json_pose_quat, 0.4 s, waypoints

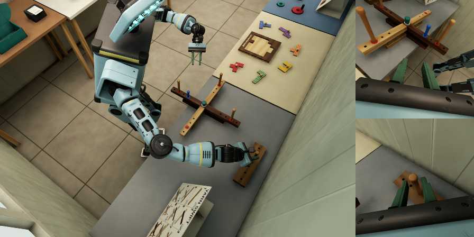R 701 -428 114, 77 28 -57, 34 -94 1, 30. L 380 162 143, 0 -83 -55, -100 0 0, 34. Base. Camera 382 -891 1240, -7 50 -86, 100 8 -4
{"right": {"position": [0.701, -0.428, 0.114], "rotation": [0.077, -0.873, -0.154, -0.457], "gripper": 0.030}, "left": {"position": [0.380, 0.162, 0.143], "rotation": [0.335, 0.621, -0.625, 0.334], "gripper": 0.034}, "base": [0.000, 0.000, 0.000]}

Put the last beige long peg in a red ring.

{"right": {"position": [0.713, -0.424, 0.101], "rotation": [0.076, -0.873, -0.154, -0.457]}, "left": {"rotation": [0.334, 0.621, -0.625, 0.335]}}
